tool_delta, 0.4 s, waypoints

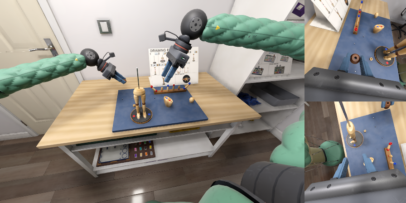R 62 227 443, -40 92 -6, -16 0 99, 44. L -183 331 597, 70 71 12, 16 0 -99, 29. Camera 486, 0 65 76, 100 0 0

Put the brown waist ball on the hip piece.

R500500500500500500500 L595595445499500500471
